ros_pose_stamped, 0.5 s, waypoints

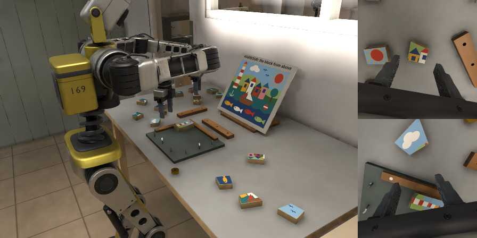R 308 85 76, 0 0 -100, 83 56 0, 63. L 579 254 77, 0 0 -100, -70 -71 0, 63. Base. Camera -198 -1014 601, 42 81 -42, 88 -48 -5
right_pose: {position: {x: 0.3085, y: 0.0852, z: 0.0759}, orientation: {x: 0.468, y: 0.884, z: -0.002, w: 0.002}}
right_gripper: {position: 0.0628}
left_pose: {position: {x: 0.5787, y: 0.2542, z: 0.0766}, orientation: {x: -0.925, y: 0.381, z: 0.001, w: 0.001}}
left_gripper: {position: 0.0625}
base: {forward: 0.0000, left: 0.0000, turn_left: 0.000}

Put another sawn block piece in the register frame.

right_pose: {position: {x: 0.2928, y: 0.1146, z: 0.0775}, orientation: {x: 0.009, y: 1.000, z: 0.001, w: -0.001}}
base: {forward: -0.0001, left: 0.0000, turn_left: 0.000}
